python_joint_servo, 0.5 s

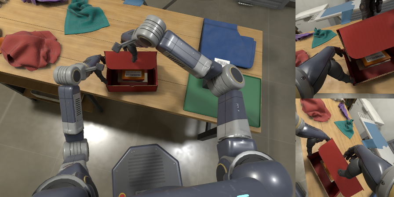R joints 9 80 -63 74 57 -85 34, 562 37 982, -12 2 -99, 90 41 -10, 44, tips 17 17 124, 21 75 125, 4 75 124, -13 74 122, -27 75 109. L joints 26 34 -26 94 33 -85 15, 552 159 871, -3 -37 -93, -100 5 2, 89, tips 15 5 125, 24 -99 125, 6 -98 125, -10 -40 66, -21 -39 60. Torso joints 516. Base. Camera 154 43 1610, 32 -8 -95, -12 -99 5
right.servo_j([0.151, 1.400, -1.099, 1.289, 0.999, -1.478, 0.588])
right.gripper.move(0.044)
right.move_thumb(0.017, 0.017, 0.124)
right.move_index(0.021, 0.075, 0.125)
right.move_middle(0.004, 0.075, 0.124)
right.move_ring(-0.013, 0.074, 0.122)
right.move_little(-0.027, 0.075, 0.109)
left.servo_j([0.457, 0.585, -0.455, 1.645, 0.569, -1.490, 0.259])
left.gripper.move(0.089)
left.move_thumb(0.015, 0.005, 0.125)
left.move_index(0.024, -0.099, 0.125)
left.move_middle(0.006, -0.098, 0.125)
left.move_ring(-0.010, -0.040, 0.066)
left.move_little(-0.021, -0.039, 0.060)
torso.move(0.516)
base.move(0.000, 0.000, 0.000)

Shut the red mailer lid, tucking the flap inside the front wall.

right.servo_j([0.207, 1.284, -1.295, 1.629, 0.602, -1.395, 0.842])
right.gripper.move(0.036)
right.move_thumb(0.015, 0.014, 0.124)
right.move_index(0.021, 0.076, 0.125)
right.move_middle(0.004, 0.076, 0.125)
right.move_ring(-0.013, 0.072, 0.122)
right.move_little(-0.028, 0.073, 0.109)
left.servo_j([0.454, 0.559, -0.466, 1.617, 0.545, -1.467, 0.251])
left.gripper.move(0.074)
left.move_thumb(0.010, -0.005, 0.125)
left.move_index(0.019, -0.096, 0.125)
left.move_ring(-0.010, -0.040, 0.065)
